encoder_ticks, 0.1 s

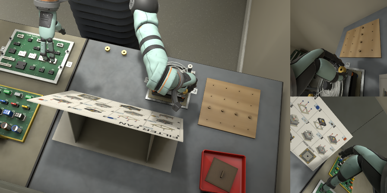R joints 122 25 -119 104 -126 59 -80, 462 16 244, 0 0 -100, 100 0 0, 81, tips 13 -10 103, 18 89 104, 3 90 105. L joints 44 -1 42 70 1 -150 162, 441 416 97, 0 0 -100, 75 -66 0, 16, tips 13 -24 105, 21 -52 106, 6 -53 106. Torso joints 375. Base. Camera 841 385 933, -38 -10 -92, -25 97 0
3432,2332,695,3234,615,2720,1133,81,13,-10,103,18,89,104,3,90,105,2543,2036,2523,2845,2063,336,3896,16,13,-24,105,21,-52,106,6,-53,106,375,0,0,2048

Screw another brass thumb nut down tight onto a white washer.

3432,2332,695,3233,616,2719,1132,81,13,-10,103,18,89,104,3,90,105,2540,2036,2515,2846,2065,339,3888,0,13,-36,102,20,-48,104,5,-48,103,375,0,0,2048
